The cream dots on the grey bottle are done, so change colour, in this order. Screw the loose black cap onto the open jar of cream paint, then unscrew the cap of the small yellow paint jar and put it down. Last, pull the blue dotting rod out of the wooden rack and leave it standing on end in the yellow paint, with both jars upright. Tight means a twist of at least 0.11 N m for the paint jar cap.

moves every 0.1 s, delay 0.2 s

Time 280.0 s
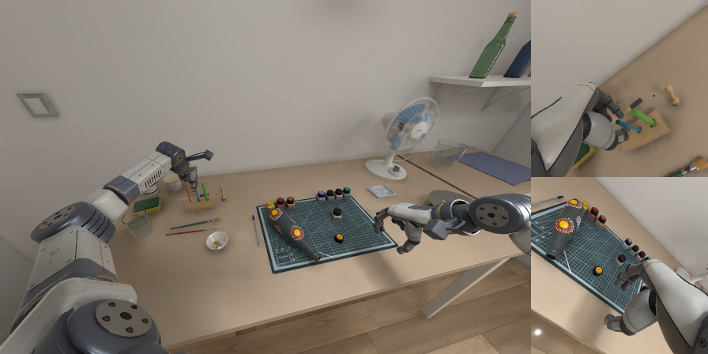C534 R583601323500600500469500595050t515514624i524579625m506579625r490540566l479539560e605558236 L429608390500600500523500403005t515467624i515438625m506457575r490460566l479461560e416565300

Lt500496500
Lt500496500i501505500
Lt500496500i500505500
Lt500499499i500502499
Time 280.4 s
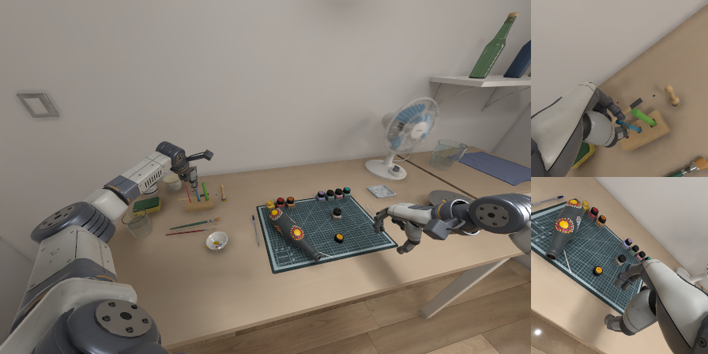C534 R583601323500600500469500595050t515514624i524579625m506579625r490540566l479539560e605558236 L429608390500600500523500403000t515463624i516442625m506457575r490460566l479461560e416565300

Lt500495498i500505498m500500498r500500499l500500499
Lt501490496i502509496m500500497r500500497l501500497
hold
Lt501490497m500500497r500500497
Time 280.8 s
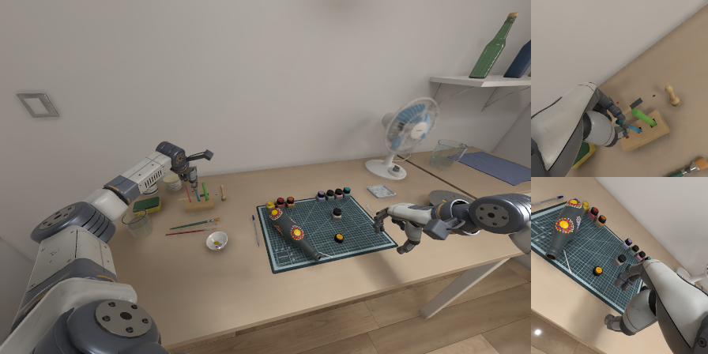C534 R583601323500600500469500595050t515514624i524579625m506579625r490540566l479539560e605558236 L429608390500600500523500403000t515463624i516444625m506457574r490460566l479461559e416565300

L499500500m500500497r500500497l501500497
Lt500493498i500506498m500500497
Lt501496499i500503499m500500497r500500497
Lm500500497r500499498l500499499
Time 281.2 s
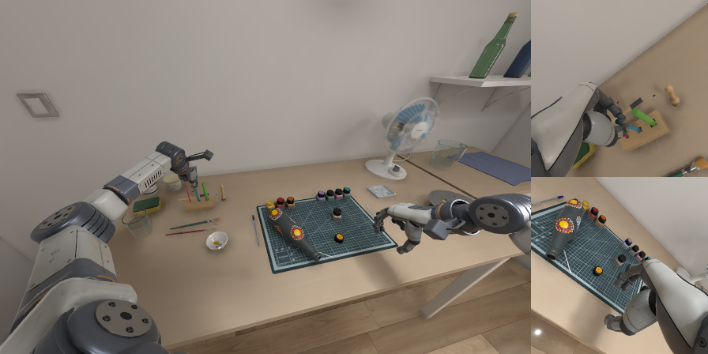C534 R583601323500600500469500595050t515514624i524579625m506579625r490540566l479539560e605558236 L429609390500600500523500403000t515461624i517444625m506456570r490460562l479461556e416565300

Lt501496499
hold
hold
L500498500
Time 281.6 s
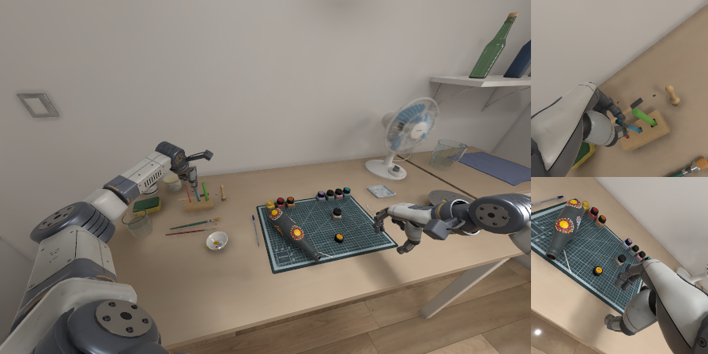C534 R583601323500600500469500595050t515514624i524579625m506579625r490540566l479539560e605558236 L429608390500600500523500403000t515462624i516443625m506456567r490459560l479460554e416565300

L500495500
L500490500
L500484500
L501479498
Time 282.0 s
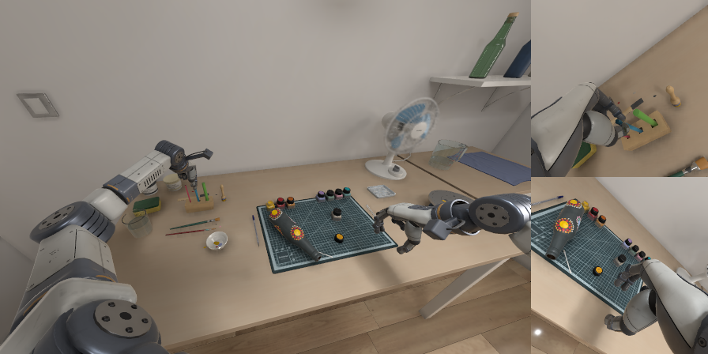C534 R584601323500600500469500595050t515514624i524579625m506579625r490540566l479539560e605558236 L429607390500600500523500403000t515462624i516443625m506456567r490459560l479460554e416565300

L503478496
L508480490
L515483483
L525489482
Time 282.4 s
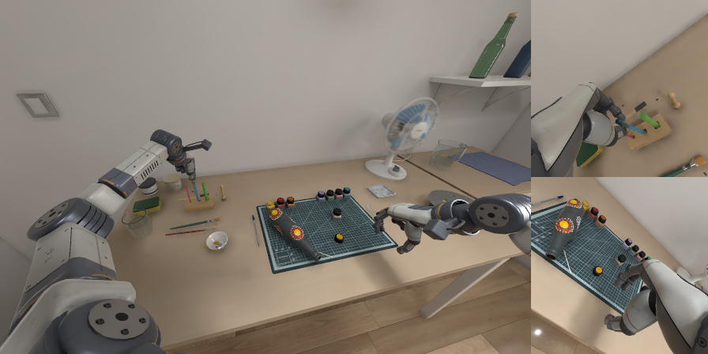C534 R584601323500600500469500595050t515514624i524579625m506579625r490540566l479539560e605558236 L430598389500600500523500403000t515462624i516443625m506456567r490459560l479460554e416563301

L535494487t500494498i500506498r499499499l500499500
L544499495t501493498i501507498m500499499l500499499
L550501502t501492497i501508497m500499498r500499498l500499498e529525523
L553502505t501491497i502509497r500499498e535521525
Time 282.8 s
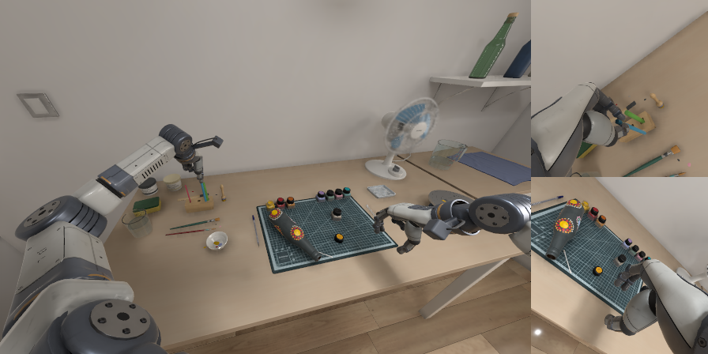C534 R584601324500600500469500595050t515514624i524579625m506579625r490540566l479539560e605558236 L443594383500600500523500403000t515462624i516444625m506456567r490459559l479460554e415561300

L554501505t501492497i501508497m500499497r500499498l500499498e538516524
L553501505r500499498
L553502505t500496499i500504499m500500499r500499499
L552502505m500501501r500500501l500501501
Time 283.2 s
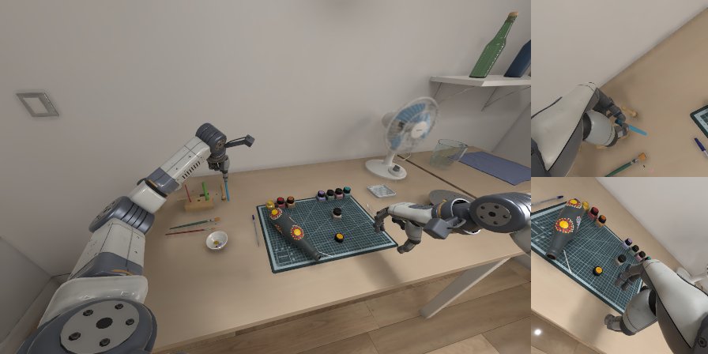C534 R583601323500600500469500595050t515514624i524579625m506579625r490540566l479539560e605557236 L466594385500600500523500403000t515461624i516444625m506455564r490458557l478458552e429570310

L553501505m500501503l501501502
L551501505r500501502
L549502505
L538501504
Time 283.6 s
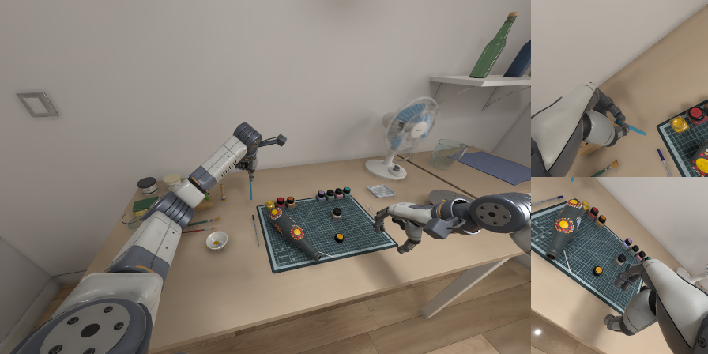C534 R583601323500600500469500595050t515514624i524579625m506579625r490540566l479539560e605557236 L489594387500600500523500403000t515462624i516444625m507456565r490458558l478459553e448573318

L526500502
L514500501
hold
hold
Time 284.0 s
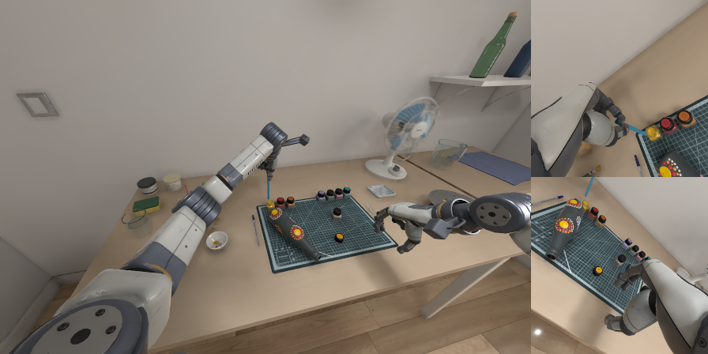C534 R583601323500600500469500595050t515514624i524579625m506579625r490540566l479539560e605557236 L504595388500600500523500403000t515462624i516444625m507456566r490458559l479459553e463571321

hold
L500500500
hold
hold
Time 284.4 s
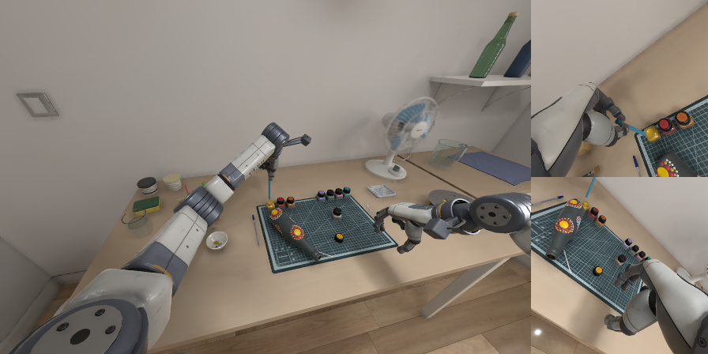C534 R584601323500600500469500595050t515514624i524579625m506579625r490540566l479539560e605558236 L505595389500600500523500403000t515462624i516444625m507456566r490458559l479459553e464571321

hold
hold
hold
hold
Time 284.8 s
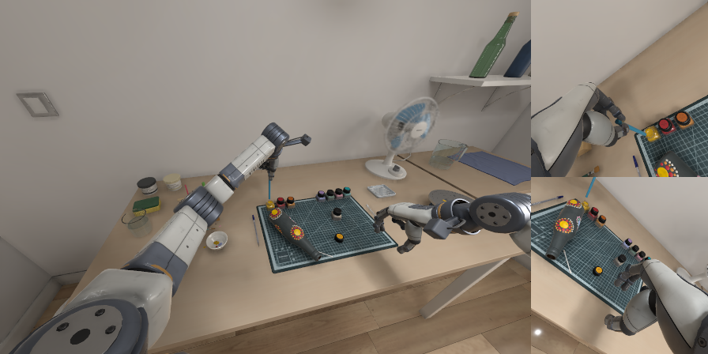C534 R583601323500600500469500595050t515514624i524579625m506579625r490540566l479539560e605558236 L505595389500600500523500403000t515462624i516444625m507456566r490458559l479459553e464571321

hold
hold
hold
hold
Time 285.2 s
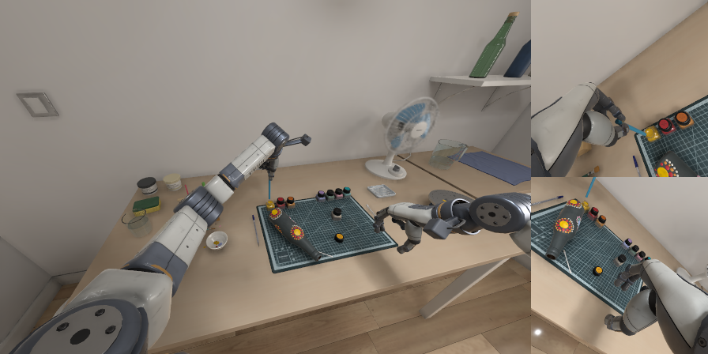C534 R583601323500600500469500595050t515514624i524579625m506579625r490540566l479539560e605558236 L505595389500600500523500403000t515462624i516444625m507456566r490458559l479459553e464571321

hold
hold
hold
hold
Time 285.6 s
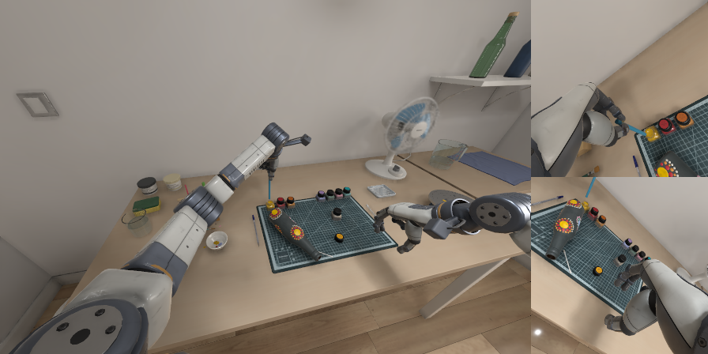C534 R583601323500600500469500595050t515514624i524579625m506579625r490540566l479539560e605558236 L505595389500600500523500403000t515462624i516444625m507456566r490458559l479459553e463571321

hold
hold
hold
hold
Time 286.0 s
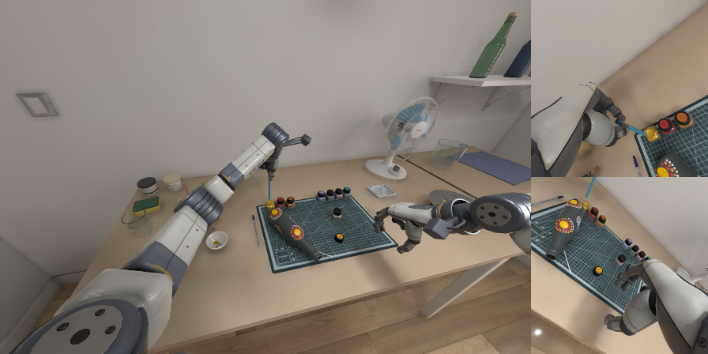C534 R583601323500600500469500595050t515514624i524579625m506579625r490540566l479539560e605558236 L505595389500600500523500403000t515462624i516444625m507456566r490458559l479459553e463571321

hold
hold
hold
hold
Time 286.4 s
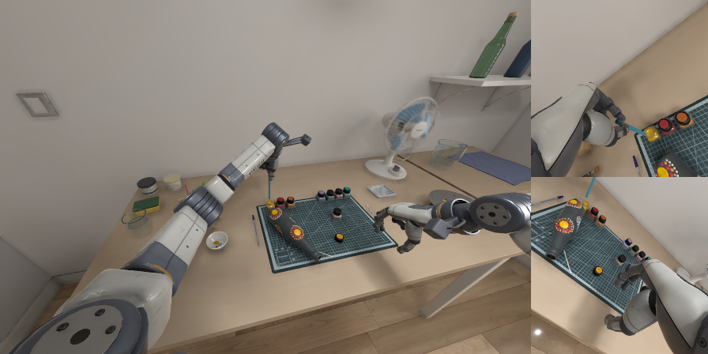C534 R583601323500600500469500595050t515514624i524579625m506579625r490540566l479539560e605558236 L505595389500600500523500403000t515462624i516444625m507456566r490458559l479459553e463571321

hold
hold
hold
hold
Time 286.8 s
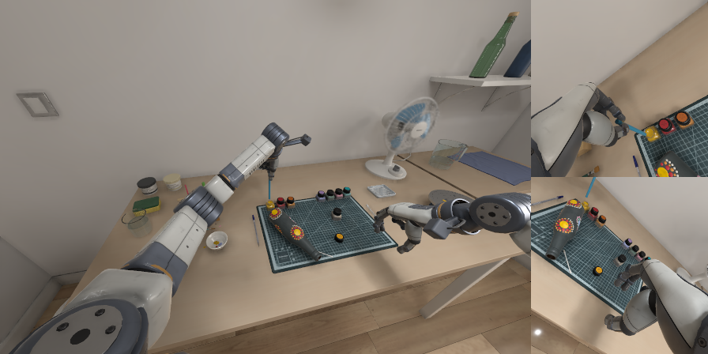C534 R583601323500600500469500595050t515514624i524579625m506579625r490540566l479539560e605558236 L505595389500600500523500403000t515462624i516444625m507456566r490458559l479459553e463571321

hold
hold
hold
hold
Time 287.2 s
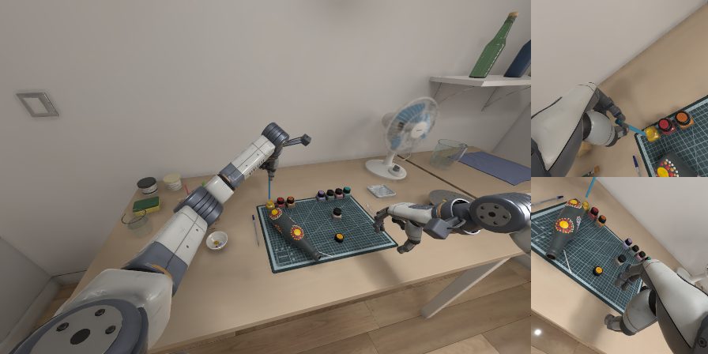C534 R583601323500600500469500595050t515514624i524579625m506579625r490540566l479539560e605558236 L505595389500600500523500403000t515462624i516444625m507456566r490458559l479459553e463571321

hold
hold
hold
hold
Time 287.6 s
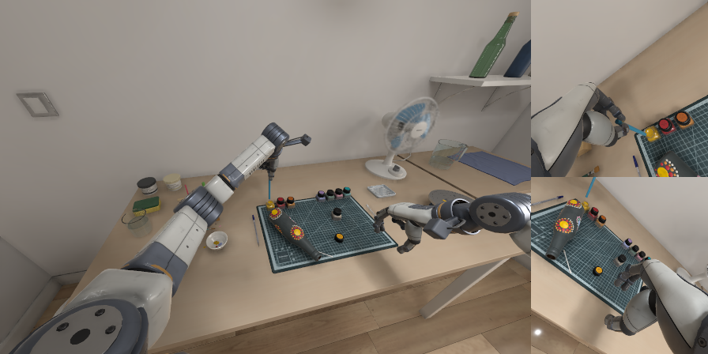C534 R583601323500600500469500595050t515514624i524579625m506579625r490540566l479539560e605558236 L505595389500600500523500403000t515462624i516444625m507456566r490458559l479459553e463571321

hold
hold
hold
hold
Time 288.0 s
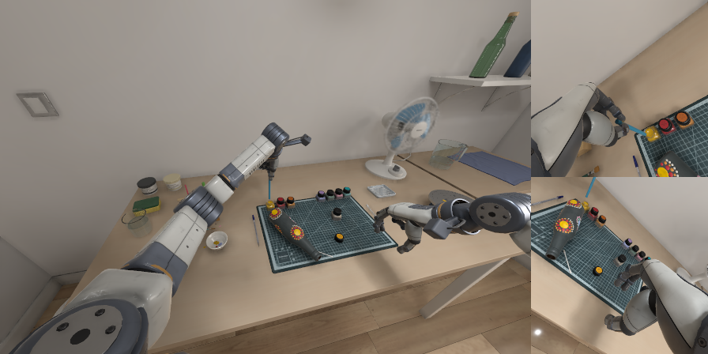C534 R583601323500600500469500595050t515514624i524579625m506579625r490540566l479539560e605558236 L505595389500600500523500403000t515462624i516444625m507456566r490458559l479459553e463571321

hold
hold
hold
hold
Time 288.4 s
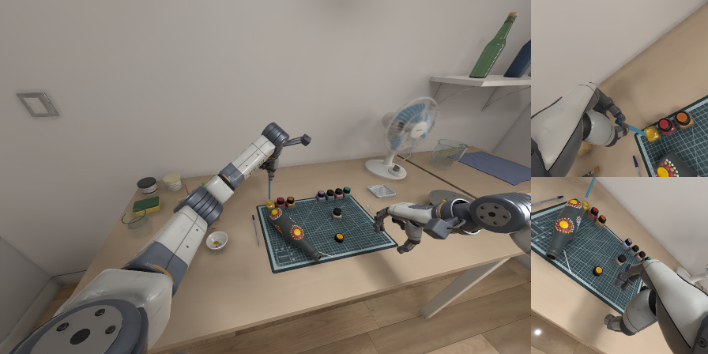C534 R583601323500600500469500595050t515514624i524579625m506579625r490540566l479539560e605558236 L505595389500600500523500403000t515462624i516444625m507456566r490458559l479459553e463571321

hold
hold
hold
hold
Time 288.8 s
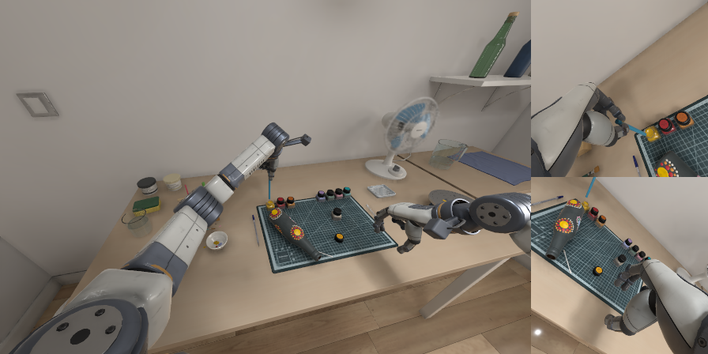C534 R583601323500600500469500595050t515514624i524579625m506579625r490540566l479539560e605558236 L505595389500600500523500403000t515462624i516444625m507456566r490458559l479459553e463571321

hold
hold
hold
hold
